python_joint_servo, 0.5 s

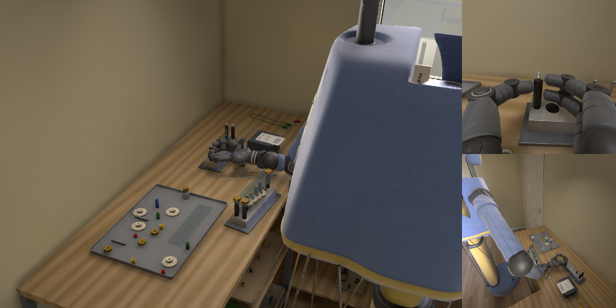R joints 32 70 -101 91 70 -10 162, 691 -615 91, 100 1 0, 1 -100 0, 16, tips 0 -20 159, 15 18 160, -15 18 160. Torso joints 850. Base. Camera -69 1045 1127, 32 -80 -50, -93 -38 1
arm.servo_j([0.564, 1.214, -1.763, 1.587, 1.225, -0.182, 2.819])
arm.gripper.move(0.016)
arm.move_thumb(0.000, -0.020, 0.159)
arm.move_index(0.015, 0.018, 0.160)
arm.move_middle(-0.015, 0.018, 0.160)
torso.move(0.850)
base.move(0.000, 0.000, 0.000)

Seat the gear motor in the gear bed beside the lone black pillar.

arm.servo_j([0.598, 1.326, -1.716, 1.770, 1.157, -0.210, 2.749])
